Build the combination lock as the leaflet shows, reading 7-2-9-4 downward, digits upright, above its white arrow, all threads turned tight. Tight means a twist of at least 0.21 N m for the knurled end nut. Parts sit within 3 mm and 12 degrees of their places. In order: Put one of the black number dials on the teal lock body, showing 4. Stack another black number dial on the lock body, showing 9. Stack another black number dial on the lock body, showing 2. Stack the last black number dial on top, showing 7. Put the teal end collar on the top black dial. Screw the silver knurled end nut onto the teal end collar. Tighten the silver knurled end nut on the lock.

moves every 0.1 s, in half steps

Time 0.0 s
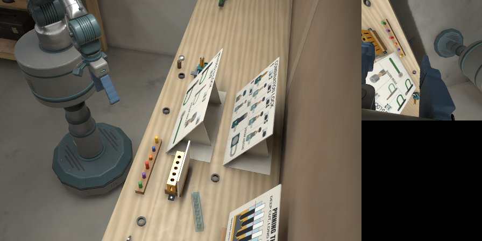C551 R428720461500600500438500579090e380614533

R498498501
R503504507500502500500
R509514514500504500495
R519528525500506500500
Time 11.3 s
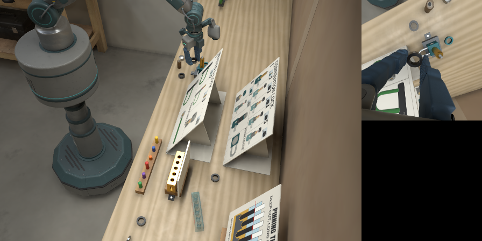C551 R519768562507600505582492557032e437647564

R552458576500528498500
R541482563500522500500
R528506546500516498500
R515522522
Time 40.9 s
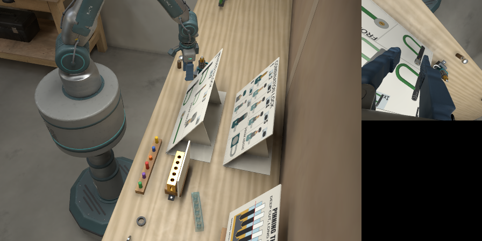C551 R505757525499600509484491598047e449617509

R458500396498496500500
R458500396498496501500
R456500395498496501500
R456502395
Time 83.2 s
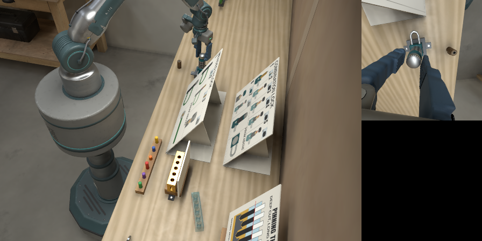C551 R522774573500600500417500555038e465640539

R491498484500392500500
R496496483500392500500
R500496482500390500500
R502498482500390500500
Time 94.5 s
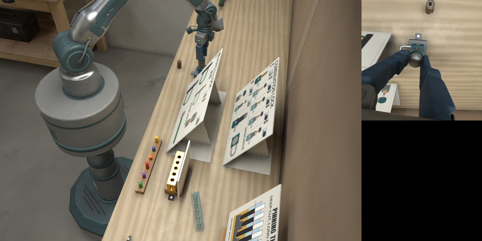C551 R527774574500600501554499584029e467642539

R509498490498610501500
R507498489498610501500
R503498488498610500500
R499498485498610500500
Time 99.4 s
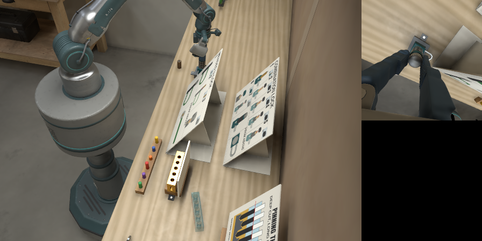C551 R525774567501600500499500400029e467640536

hold
R496496499500504500500
R494496499500526500500
R492496500500554500500
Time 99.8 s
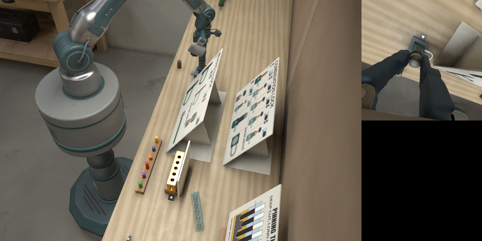C551 R525774567500600500486500401029e467640536

R487496503500580500500
R487496505500598500500
R486496507500606500500
R488496509502608500500
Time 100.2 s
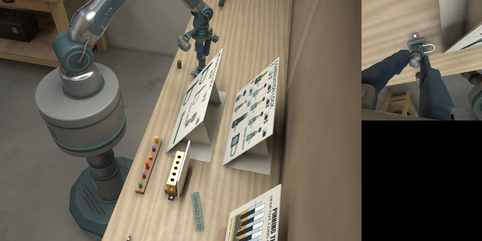C551 R523774568501600499424500435029e466639537

R489496510502606500500
R491496510502606500500
R495496513502608500500
R497496514500608502500
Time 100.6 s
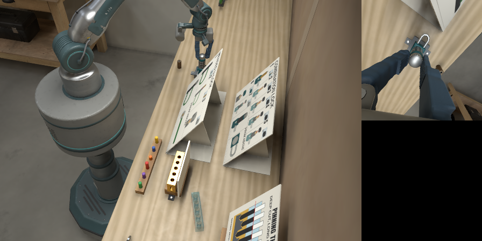C551 R522774571500600499400500508029e465639538

R499496512500608502500
R501496513502608500500
R504496511502608499500
R506496510502608500500
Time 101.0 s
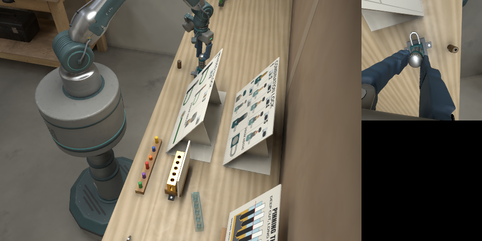C551 R523774573499600499436500577029e466641540

R508496508500608500500
R509496504500606500500
R510496502500606498500
R510496500500608498500
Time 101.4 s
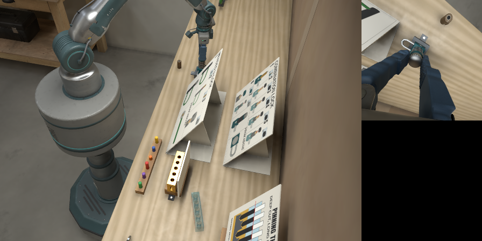C551 R526774574499600500509500600029e467642540

R509496496500608500500
R510496494500608500500
R508498492500608500500
R507498489500608500500
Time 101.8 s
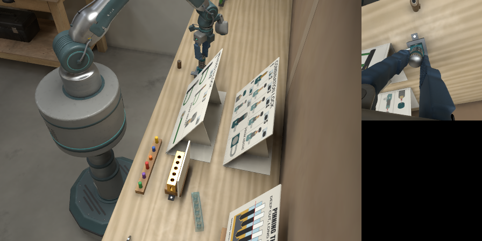C551 R528774573500600501578500563029e468643539

R505496489500608500500
R501496488498604500500
R498496489498590501500
R498496491498570501510
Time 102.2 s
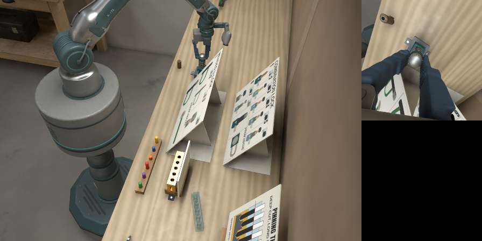C551 R529774571501600501600499498029e468642538

R497496495500540502500
hold
hold
hold
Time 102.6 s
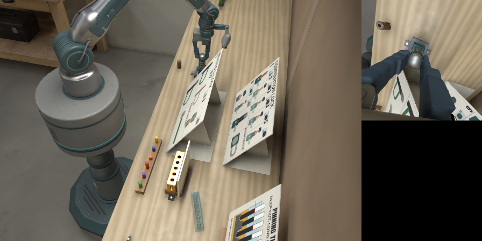C551 R529774570501600501599500486029e468642537

hold
hold
hold
R498498500500496500500
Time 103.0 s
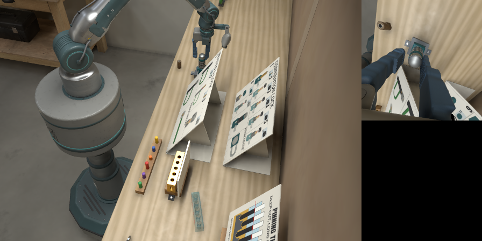C551 R529774570500600501599500487039e468642537

R500498502500474500500
R501496506500446500500
R499496512500420498500
R496498516500402498500
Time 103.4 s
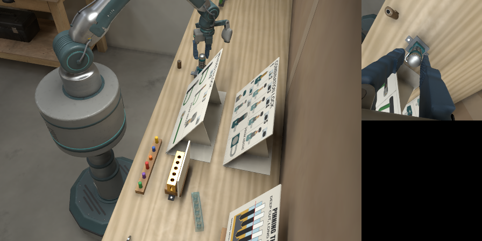C551 R529774572500600501595500531039e469643538

R491498514500394500500
R487498511500392500500
R486498509500394500500
R484496507500394500500
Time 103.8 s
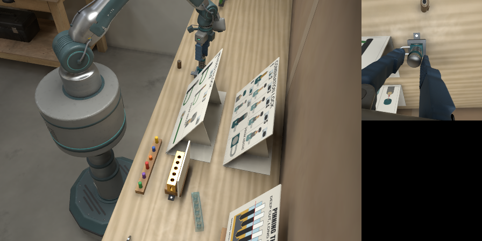C551 R527774575499600500545500589039e468643540

R483496504500392500500
R481498502502392500500
R482498498502394500500
R483496494500394500500
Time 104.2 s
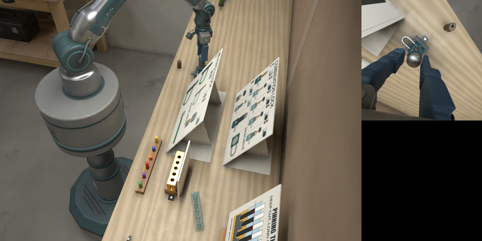C551 R524774575499600500468500595039e466642540

R483496492500392500500
R484498490500392500500
R487500487500392500500
R491498484500392500500
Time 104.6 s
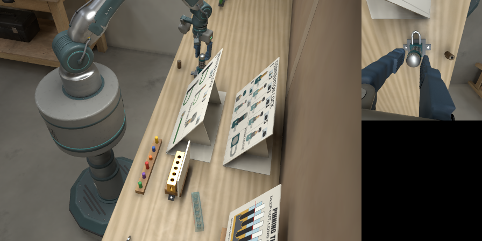C551 R521774573500600500410500543039e465640540

R494496482500394500500
R496496483500394500500
R500498484500392500500
R504498484500392500500
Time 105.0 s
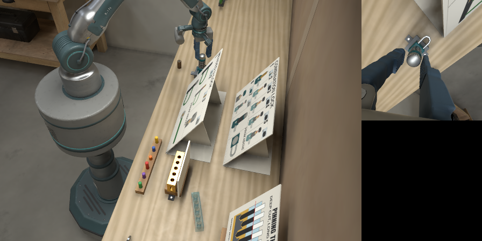C551 R521774569500600500406500466039e465639538

R506498485500394500500
R507498487500394500500
R511498490498392500500
R512498493499394498500
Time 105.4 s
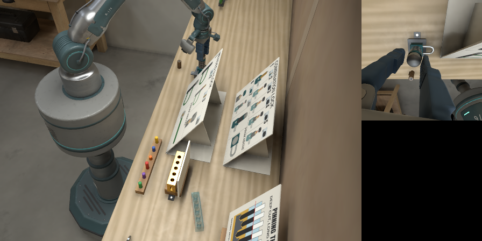C551 R524774567500600499458499409039e466639536

R512498494500410498500
R509496496500432500500
R504496499500462500500
R498498500500486500500
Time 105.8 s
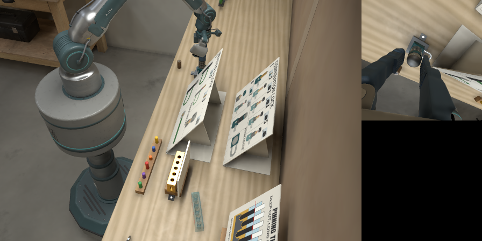C551 R525774566500600500499500400039e467640536

R496498499
hold
R498496500500504498500
R495496503500522500500
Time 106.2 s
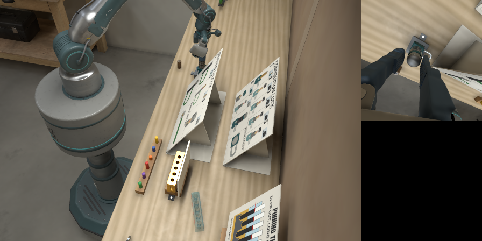C551 R525774566501600500497500400039e467640536

R493496504500538500500
R493500504500530500500
R496504501500512500461
hold
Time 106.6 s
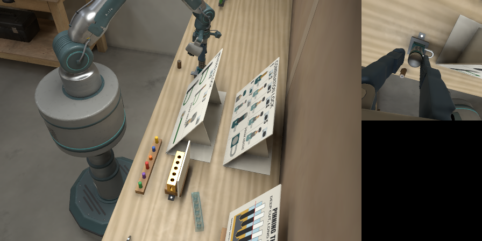C551 R525774567500600500479500402039e467640536

hold
hold
hold
hold
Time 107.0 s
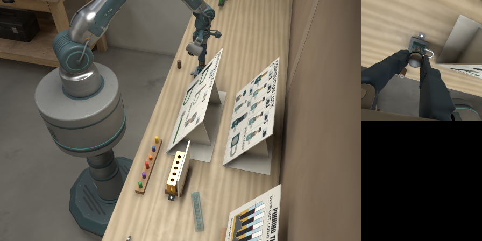C551 R525774567500600499479499402029e467640536

R498500500500502498500
R496500501500518498500
R494500501502540500500
R491500502502560500500
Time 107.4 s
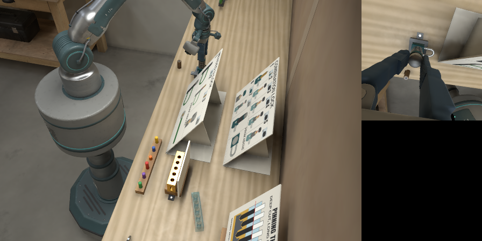C551 R524774567500600499461499408028e466640537

R489500504502572500500
R490500506500580500500
R490500508500582500500
R492500508500580500500
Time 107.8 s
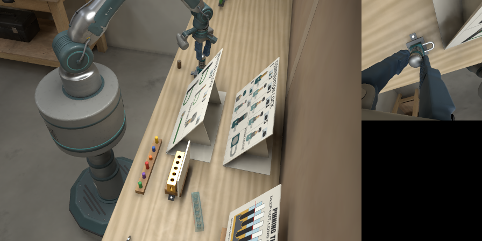C551 R522774569500600499417499445028e466639537

R492500508502580500500
R494500509502580499500
R494500509502580499500
R496500509502580500500
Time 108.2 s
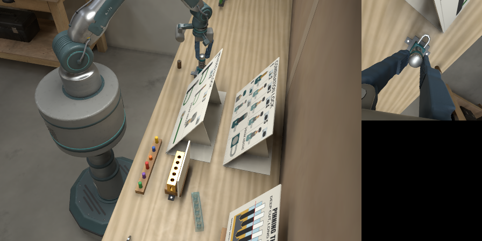C551 R522775571500600499400500500028e465640538

R498500510500582500500
R500500510500582500500
R500500508500580500500
R503500507502580499500
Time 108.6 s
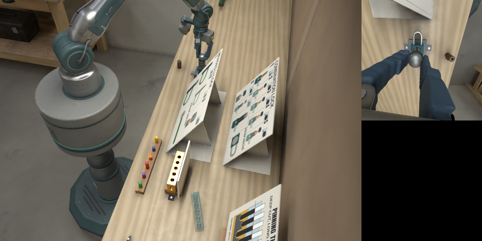C551 R522775573499600499416500555028e466641539

R503498507500582498500
R505498505500582498500
R505500505500582500500
R507500504500582500500
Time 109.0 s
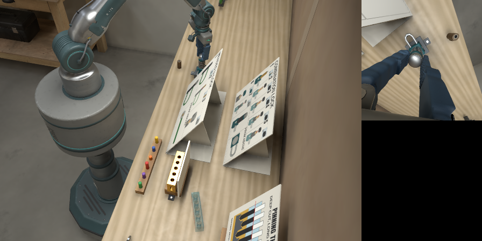C551 R524774574499600500462499593029e466641540

R508500502498580500500
R508500500498580500500
R506500499499578498500
R505500497499568498500
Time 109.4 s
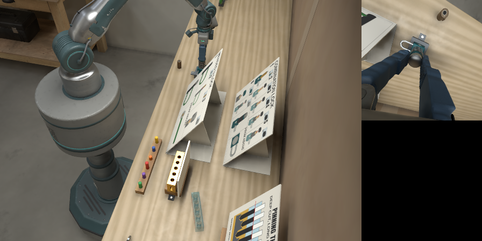C551 R526775574500600501518499598029e467642540

R502500499498554500500
R500500498498530500500
hold
R496500499500502500500
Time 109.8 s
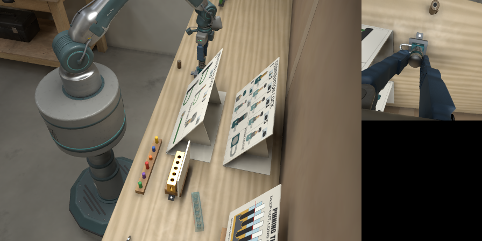C551 R527775574500600501536499593029e467643540

hold
hold
hold
R496498499500500502510
hold
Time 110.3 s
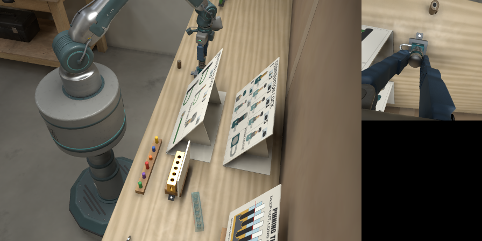C551 R527775574499600501536499593029e468643539

hold
hold
R496498501
R497496503498498500500
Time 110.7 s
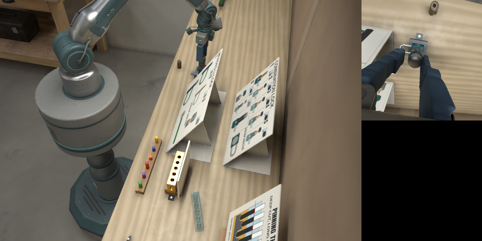C551 R526775574499600500536500593039e468643540

R499492504500496500500
R499492504500494500500
hold
R498498500500498498500
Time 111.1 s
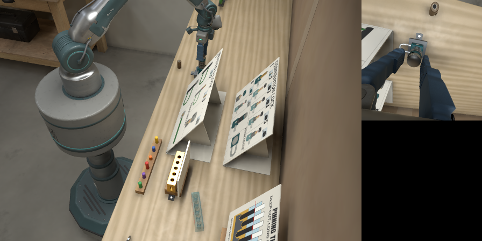C551 R527774575499600500533500594039e467643540

hold
hold
hold
R499498498500502500500
R499498494498504500500
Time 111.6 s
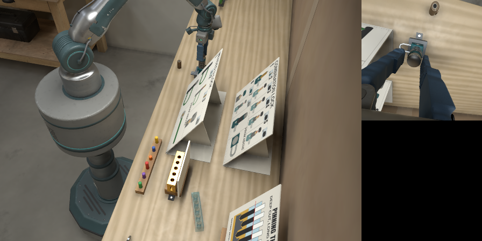C551 R527774575500600500534500594039e467643540

R499502494498504500500
R499504498500502500461
hold
R498500500
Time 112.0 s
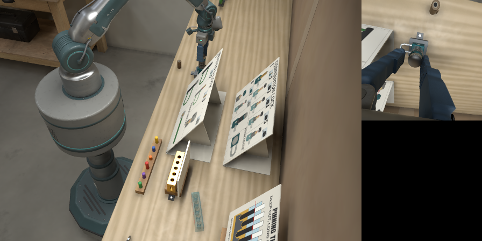C551 R527775574500600500535500594033e468643540

hold
R498500500500502500500
R498500500500510500500
R500500498500522500500
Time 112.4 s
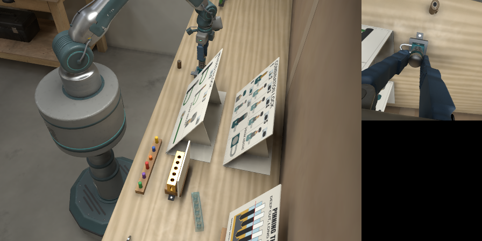C551 R527775574500600500538500593029e468643540

R503500497500534500500
R503500497500542500500
R503500497500546500500
R503500497500548500500
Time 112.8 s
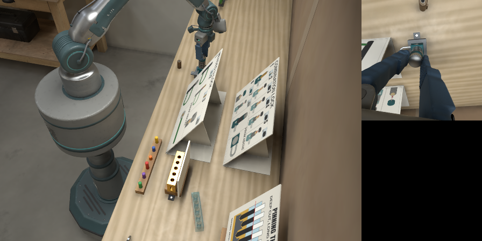C551 R528775574500600500561500579029e468643539

R503500497500546500500
R501500496500544500500
R501498496500540500500
R501498496500532500500
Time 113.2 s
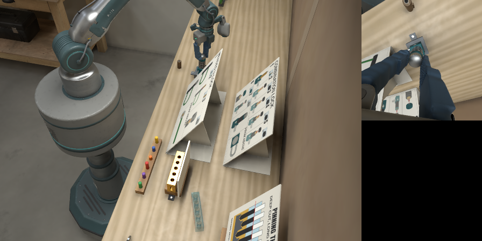C551 R529775573500600500582500557029e468643539

R499498498500518500500
hold
hold
hold
R498498500500502500510
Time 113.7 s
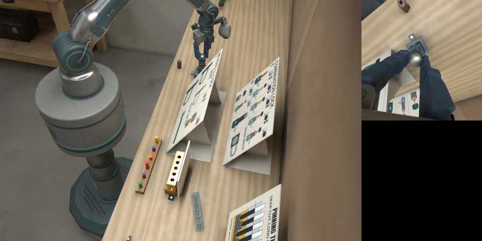C551 R529775573500600500586500550029e468643539

hold
hold
hold
R498498500
R500494500
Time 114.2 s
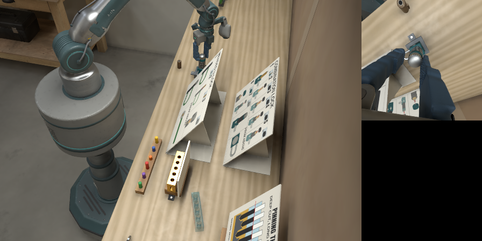C551 R529775573500600500587500550039e468643539

R501492502
R501492502
hold
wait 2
R495498497
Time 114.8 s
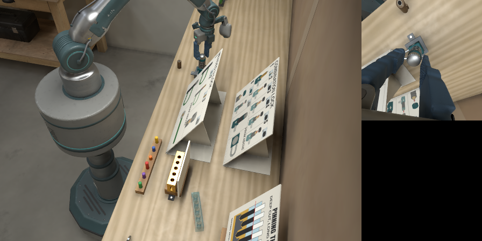C551 R530774573500600500587500550039e468643539

R493500494
R495502497
R496504499498500500461
hold
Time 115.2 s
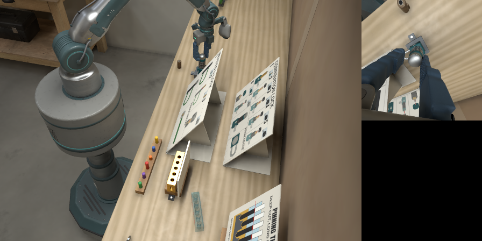C551 R529775572500600500587500550036e468643539

R498500500
hold
R498500500500502502500
R499500498500512502500
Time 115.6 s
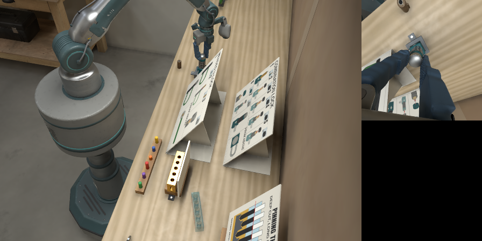C551 R529775572500600499587500550029e469643539

R499500496500524500500
R499500494500534500500
R499500494500542502500
R499500494500546502500
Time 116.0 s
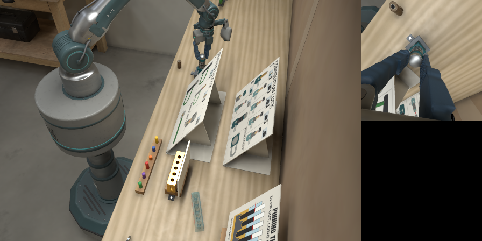C551 R529775572500600500595500530029e469643538

R497500493500548502500
R497500493500548502500
R497500493500546502500
R497500495500538502500
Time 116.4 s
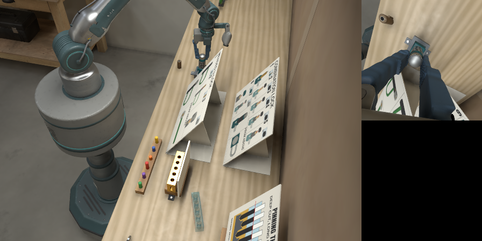C551 R529775570500600500600500497029e469643538

R497500495500530502500
R497500497500518502500
hold
R498498500500504500500
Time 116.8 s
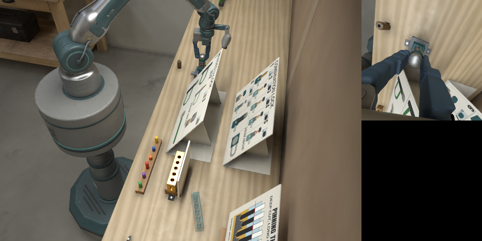C551 R529775570500600500599500484028e469643538

hold
hold
hold
R498498500500502502510
hold
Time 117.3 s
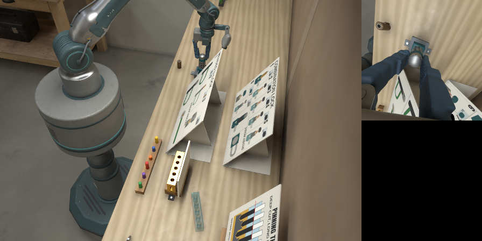C551 R529775570500600500599500483029e469643538

hold
hold
hold
R500494498
R502492499
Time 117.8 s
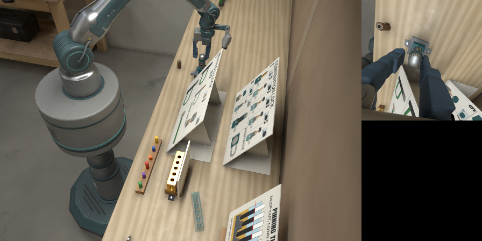C551 R529774570499600500598501483039e469643538

R502492499
hold
hold
hold
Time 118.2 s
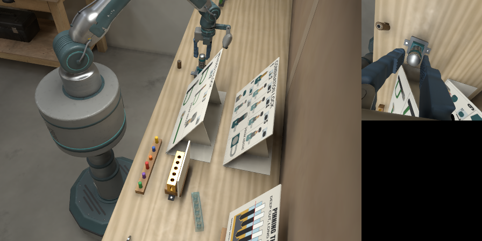C551 R530774570499600500598501482039e469643537

R495498503500484498500
R495498505503468497500
R492498506502462499500
R493498504500464500500
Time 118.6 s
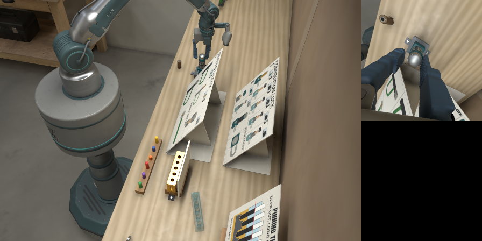C551 R529774571500600501600500504039e469643537

R495502503500476500500
R496504501500492500462
R496504499
hold
